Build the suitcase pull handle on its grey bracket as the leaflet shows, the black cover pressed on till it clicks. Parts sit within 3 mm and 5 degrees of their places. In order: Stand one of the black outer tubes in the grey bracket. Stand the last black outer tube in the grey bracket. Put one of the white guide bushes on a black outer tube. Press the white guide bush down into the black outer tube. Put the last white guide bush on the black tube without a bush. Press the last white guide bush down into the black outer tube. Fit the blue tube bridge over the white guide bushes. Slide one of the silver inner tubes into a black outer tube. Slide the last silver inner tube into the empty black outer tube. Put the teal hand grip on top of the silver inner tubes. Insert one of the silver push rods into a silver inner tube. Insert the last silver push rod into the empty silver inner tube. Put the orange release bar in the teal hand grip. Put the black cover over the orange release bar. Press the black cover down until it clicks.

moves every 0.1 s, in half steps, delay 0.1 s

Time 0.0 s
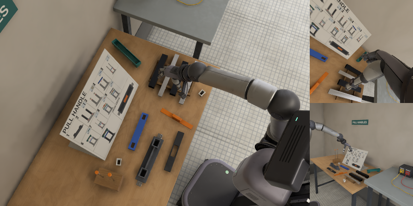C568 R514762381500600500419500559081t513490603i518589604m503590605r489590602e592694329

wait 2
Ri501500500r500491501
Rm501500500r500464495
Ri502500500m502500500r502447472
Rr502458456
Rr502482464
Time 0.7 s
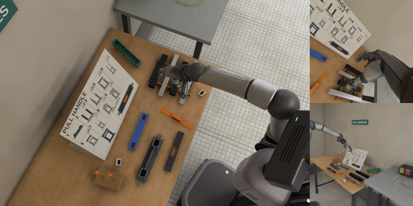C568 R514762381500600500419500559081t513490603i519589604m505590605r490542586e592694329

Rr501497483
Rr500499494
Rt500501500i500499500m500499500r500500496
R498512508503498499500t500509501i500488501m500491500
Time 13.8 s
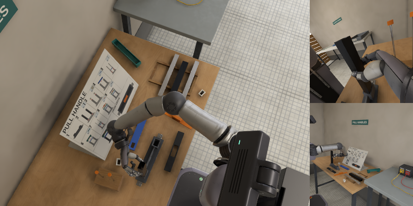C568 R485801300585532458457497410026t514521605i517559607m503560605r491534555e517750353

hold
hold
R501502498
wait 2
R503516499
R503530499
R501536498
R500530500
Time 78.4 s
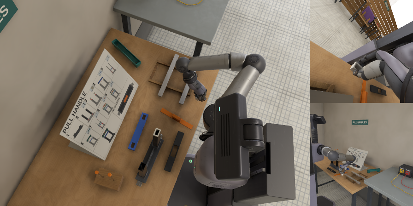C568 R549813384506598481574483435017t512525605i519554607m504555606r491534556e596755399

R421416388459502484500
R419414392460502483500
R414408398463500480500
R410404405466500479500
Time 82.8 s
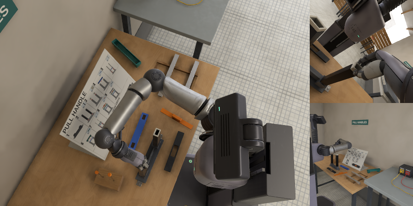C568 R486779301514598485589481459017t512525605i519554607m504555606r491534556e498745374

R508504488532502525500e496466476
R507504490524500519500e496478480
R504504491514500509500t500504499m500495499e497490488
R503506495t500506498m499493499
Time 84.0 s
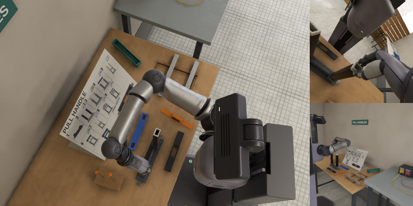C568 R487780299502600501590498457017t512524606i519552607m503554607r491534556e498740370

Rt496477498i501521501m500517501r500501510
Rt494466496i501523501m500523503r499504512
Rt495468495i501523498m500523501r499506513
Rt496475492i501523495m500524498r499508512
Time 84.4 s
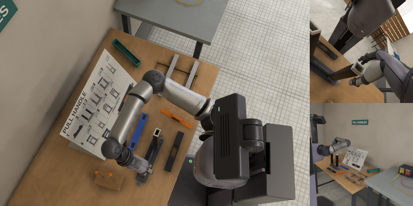C568 R487780299503600501590498457074t506491603i520576608m503578609r491536569e498741370

Rt498487494i500518494m500524495r500509512
Ri500514494m500523492r500511511
Rt500498499i500511495m500520492r500513510
Ri500511494m500514493r499515509
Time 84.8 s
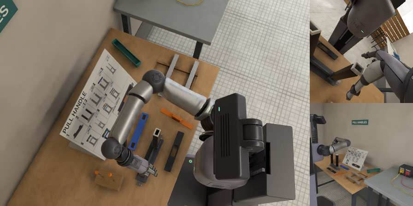C568 R487780299503600501590498457081t504478597i520595602m503608601r491549584e498741370

Ri500511494r499516507
Ri501510493r499517505
Ri501509494r499518503
Rr499516502
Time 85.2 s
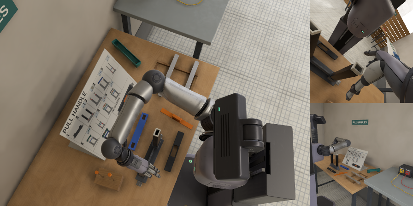C568 R487780299503600501590498457081t505478597i520606596m503615597r489570593e498741370

Rr499512502
R503502499498500495500r500509502
R505504498494500486500r500507502
R510508498486498473500r500507502
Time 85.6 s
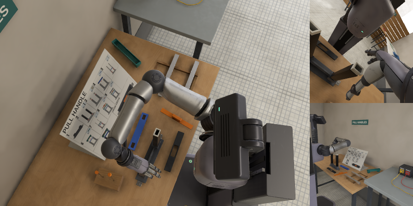C568 R487780299506600500590495457081t505479597i521609593m503615597r489584595e497741371

R512512497482498460500r500507501
R516516499479496452500r499507501
R517518497476498448500r499507500
R519522498477496451500r499507500
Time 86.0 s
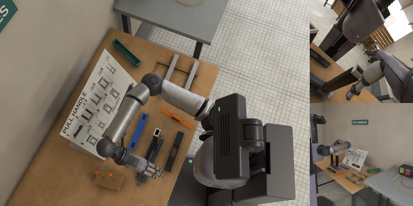C568 R490783299531594489586467461081t505478597i521609593m503615597r488594597e496750371

R517528497481498457500r500507499
R512536497487498467500r500507498
R508546497492500480500r500507498
R503548499r500507498
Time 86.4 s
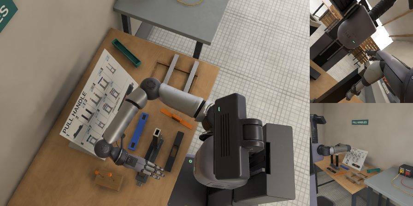C568 R493788298550584480577446466081t505478597i521609593m503615597r488603595e495759371

R503540499r500506498
R500532500r500505498
R501526498
R500524500
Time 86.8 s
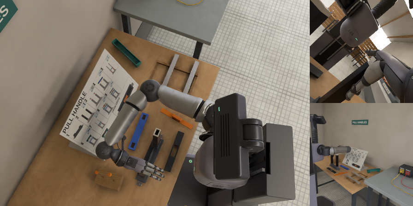C568 R493794298551584479576445466081t505478597i521609593m503615597r487611592e495762370

R500524500
R500530500e501522498
R502536501
R502538501
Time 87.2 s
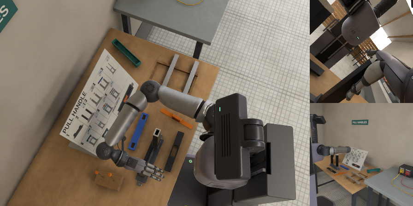C568 R493795298550584479577446466081t505478597i521609593m503615597r487611592e495763370

R502536501
R502534501
hold
hold
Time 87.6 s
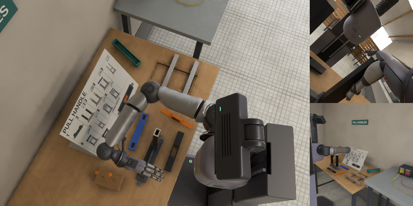C568 R493797298549585479578447466081t505478597i521609593m503615597r487611592e495764370

hold
R502528501
R504532502
hold
R504532502
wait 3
R504512502
R504490502
R502464501
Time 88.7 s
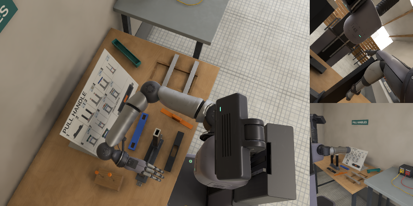C568 R493797298549585480578448466081t505478597i521609593m503615597r487611592e495763370

R502438501500500496500
R498420499505500509500
R492418498510500525500
R485432499516498541500
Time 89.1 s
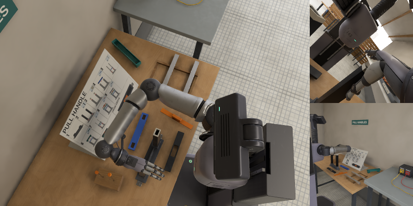C568 R492785298545587482580451465081t505478597i521609593m503615597r487611592e495756371

R482448500519498552500
R481462502522498555500
R481468502520500554500e512438495
R486476502518500545500
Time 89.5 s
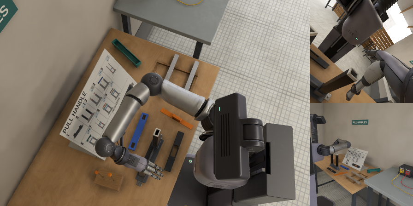C568 R488777299517598494590482461081t505478597i521609593m503615597r487611592e497743370

R489482499513500533500
R494490499507500521500
R496494498
R498498499502500505500
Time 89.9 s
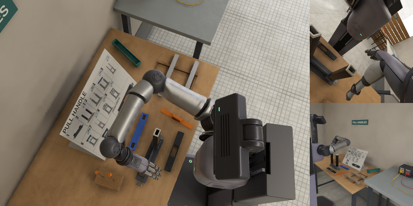C568 R486775299501600499592499461081t505478597i521609593m503615597r487611592e498738370

hold
R500502500
hold
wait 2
R498482504498500499500t508515507i500488508m502479508r500479509
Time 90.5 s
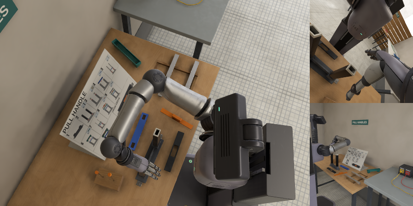C568 R486775299500600500592500461081t505478597i521609593m503615597r487611592e498738370

R494466513494502499500t508523507i499468512m502463508r502439501
R483476539483502503500r504427470
R472506567474500507500t502513502i500479504r504451454
R465540590471496515500t501508501m500493501
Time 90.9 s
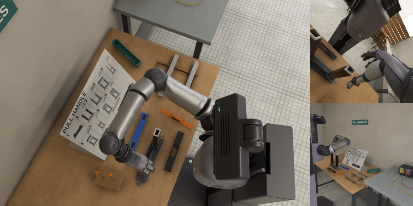C568 R484771302499600494592498460069t512499604i520580605m505580605r491539580e501739375

R465558599473494518500i500494500m500495500
R474572594483494516500t500502499m500495500
R484584588495494511500t500496500i500499500m500499500e542550560
R492594581505496503500t500508500i500492500m500491499r500500498
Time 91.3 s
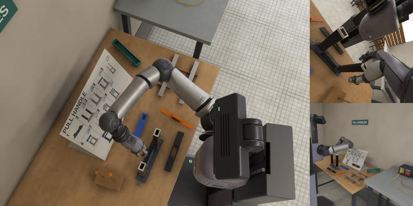C568 R479780318490597480593502463055t513505605i520572605m505574605r492534556e509747388

R496600576510496498500t500501499i500499500m500498500r500500499
R501602572514498494500t500499499i500501500
R503604571515498492500t500501499i500501500m501500500
R506604570518500491500t500499500i500502500m500501500r500500501
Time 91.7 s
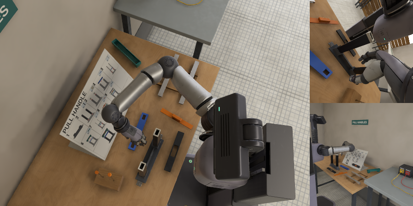C568 R478797332492599485594502465053t513506605i520571605m505571605r492534555e513753393

R507604568518500491500t500501500m500501500e512538512
R506600565517500493500t500499500
R504594560514498494500
R502576550512498495500
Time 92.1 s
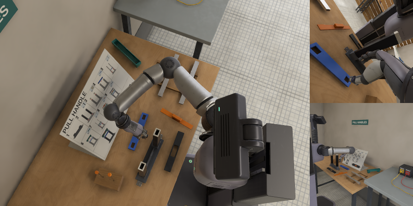C568 R479815344497600495594501465053t513507605i520572605m505572605r492534556e515759395

R502558537509498495500
R503534521
R502518510
R501508503503500499500
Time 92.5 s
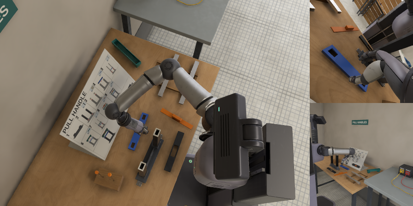C568 R480824350500600499594500466053t513506605i520572605m505572605r492534556e515762395

hold
hold
R500500500
hold
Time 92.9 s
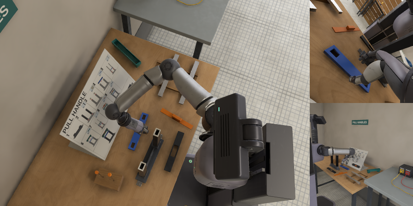C568 R480825351500600500594500466053t513506605i520572605m505572605r492534556e515762395

hold
R501518498
R501534498499502502500
R501546498
R500542500
R501530498
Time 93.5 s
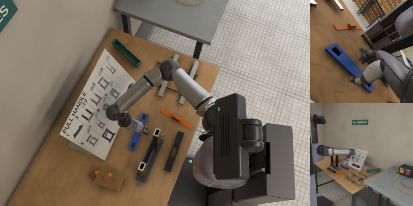C568 R480830351500600500594500465053t513506605i520572605m505572605r492534556e514764394

R501518498
hold
hold
hold
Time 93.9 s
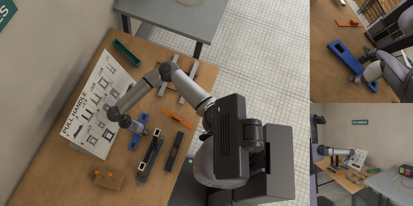C568 R480833351500600500594500465053t513506605i520572605m505572605r492534556e514765394

Rt501507500i498494500m498494500
Rt502515500i498485500m498486500
Ri498485500
Rt501510500i499490500
Rt501511499i500493500m500497500
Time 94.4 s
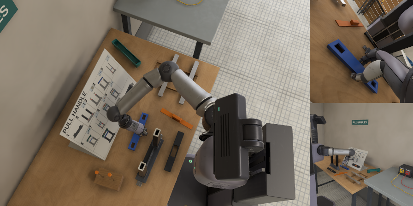C568 R480833351500600500594500465030t514517605i518560606m503560605r492534556e514765394

Rt502515498i500491499m500495500
Rt502518497i500487498m500494500
R500502500t502520495i499486497m501492499
Rt501522493m501491497
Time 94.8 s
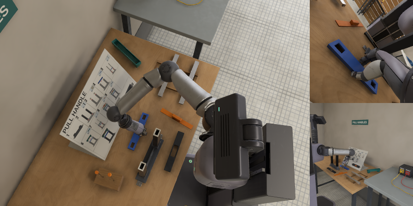C568 R480833351500600500594500465028t515519606i518559607m503559607r492534556e514765394

Rt501524491m501490495
Rm500490494
hold
hold
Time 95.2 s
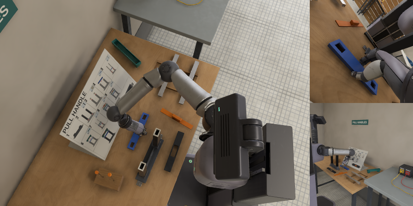C568 R480833351500600500594500465027t515519605i518559607m504559605r492534556e514765394

R498480499e502500501
R492456498
R474430499500500500500
R455420496
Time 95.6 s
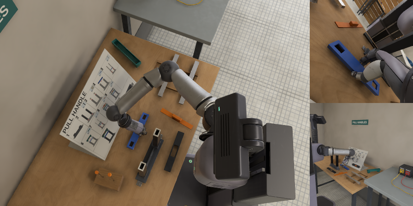C568 R479829351500600500594500465027t515519604i517559607m503558605r492534556e514763394

R436412494501500498500
R430404488499500497500
R442396477
R462388464499502497500e468434460
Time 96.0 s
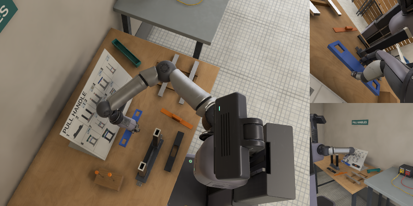C568 R469814350501600499594499465027t515519604i517559607m503558605r492534556e508757389

R489386450e484428470
R510388443499502497500
R531394437
R545400435
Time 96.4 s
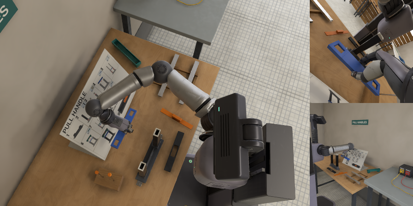C568 R467794342502600499593498464027t515519604i517559607m503558605r492534556e506745384

R557408432499500497500
R569416431
R578426431
R586436433499502497500
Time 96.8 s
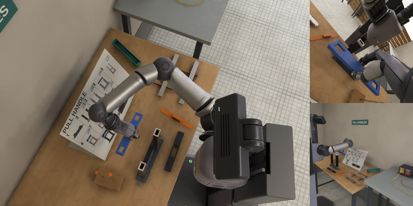C568 R477779330503600499593497465027t515519604i517559607m503558605r492534556e508738384

R589448432
R586464437
R562494455
R535520475e498510504
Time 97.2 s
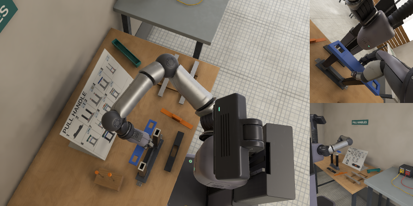C568 R491770319504600498593496464027t515519604i517559607m503558605r492534556e510732384

R512528490
R502522496
R501510498498500499500
hold
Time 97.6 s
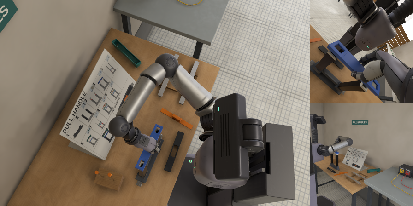C568 R494774317504600498593496464027t515519604i517559607m503558605r492534556e510735384

hold
hold
hold
R500502500501500498500
R499508497504500497500
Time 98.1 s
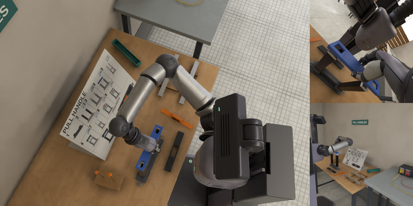C568 R494774317504600497593495464027t515519604i517559607m503558605r492534556e510735384

R499512497505498498500
R499514497508498497500
R501514498508498497500
R501516498507498499500
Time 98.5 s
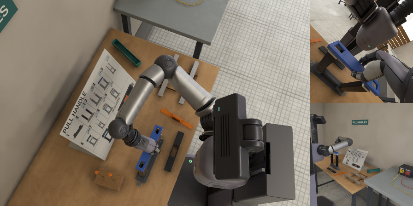C568 R494776317506600501593495464027t515519604i517559607m503558605r492534556e508735383

R501516498507498499500
R499516497507498499500
R499514497
R499514497
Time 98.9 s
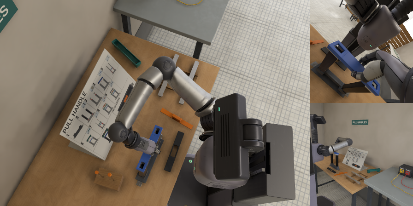C568 R494779317507600505594495465027t515519604i517559607m503558605r492534556e507735381

R501514498
R502514501
R500514500
R500510500
